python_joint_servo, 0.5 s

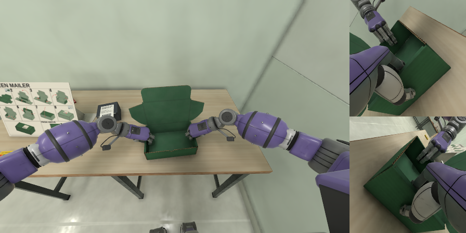R joints 45 53 -60 96 98 -44 -81, 414 -147 45, 30 14 -94, -7 99 12, 3, tips 15 33 123, 22 51 125, 6 50 125, -11 45 59. L joints 58 46 -74 91 100 -44 -76, 421 88 43, 22 -15 -96, 12 98 -13, 5, tips 15 -36 123, 23 -56 124, 6 -55 124, -10 -44 55. Torso joints 536. Base. Camera 84 -11 572, 68 -9 -73, -14 -99 0
right.servo_j([0.782, 0.932, -1.043, 1.678, 1.709, -0.776, -1.420])
right.gripper.move(0.003)
right.move_thumb(0.015, 0.033, 0.123)
right.move_index(0.022, 0.051, 0.125)
right.move_middle(0.006, 0.050, 0.125)
right.move_ring(-0.011, 0.045, 0.059)
left.servo_j([1.004, 0.796, -1.295, 1.592, 1.751, -0.770, -1.329])
left.gripper.move(0.005)
left.move_thumb(0.015, -0.036, 0.123)
left.move_index(0.023, -0.056, 0.124)
left.move_middle(0.006, -0.055, 0.124)
left.move_ring(-0.010, -0.044, 0.055)
torso.move(0.536)
base.move(0.000, 0.000, 0.000)

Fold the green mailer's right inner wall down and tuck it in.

right.servo_j([0.806, 0.866, -1.029, 1.535, 1.812, -0.891, -1.479])
right.gripper.move(0.000)
right.move_thumb(0.015, 0.051, 0.117)
right.move_index(0.021, 0.040, 0.121)
right.move_middle(0.006, 0.042, 0.120)
right.move_ring(-0.011, 0.044, 0.056)
left.servo_j([0.995, 0.779, -1.294, 1.556, 1.769, -0.780, -1.351])
left.gripper.move(0.000)
left.move_thumb(0.017, -0.052, 0.118)
left.move_index(0.022, -0.052, 0.122)
left.move_middle(0.006, -0.049, 0.121)
left.move_ring(-0.010, -0.043, 0.056)
torso.move(0.535)
